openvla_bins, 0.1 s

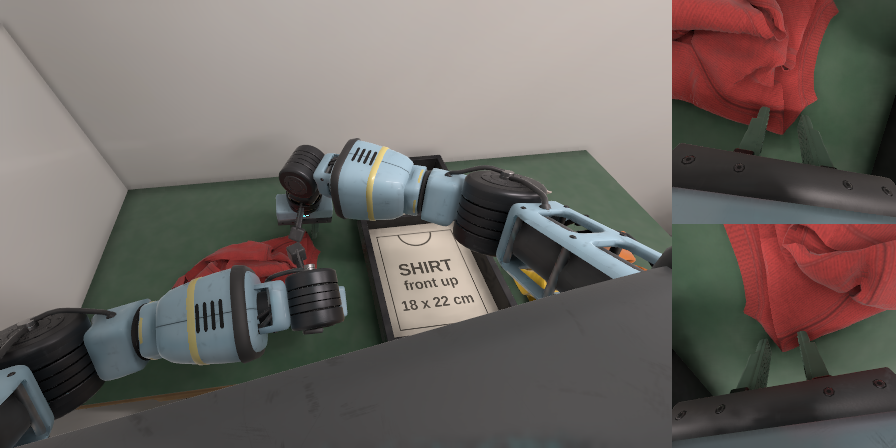R -73 21 715, -8 54 83, -99 6 -14, 34. L -52 163 598, -12 31 94, 99 -6 14, 35. Base. Head -15 52. Camera 1399, 0 -61 -79

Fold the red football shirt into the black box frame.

128 129 129 128 128 128 78 128 129 129 128 128 128 82 128 128 128 128 128
